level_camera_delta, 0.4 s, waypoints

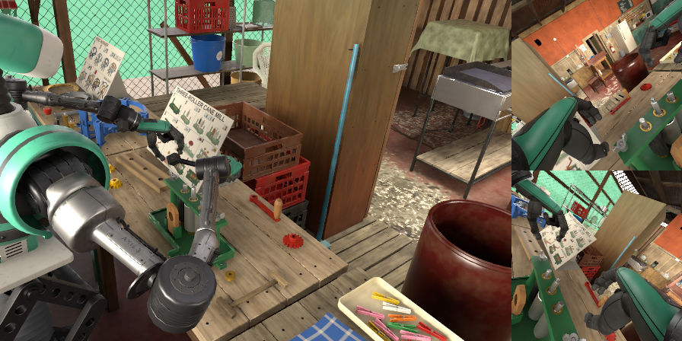R -53 603 969, 0 94 34, 21 -33 92, 42, tips 15 18 124, 24 75 126, 6 75 125, -10 40 66, -22 39 59. L -217 609 1146, 36 93 5, -87 35 -36, 41, tips 15 -19 125, 24 -75 126, 6 -75 125, -10 -40 66, -21 -39 60. Base. Camera 840, 4 49 87, 100 -8 0

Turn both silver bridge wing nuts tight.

R501508468499500501499t500500500m500500500r500500500l500500500 L503502488499499501501t500500500i500500500m500500500r500500500l499500500 B500500500
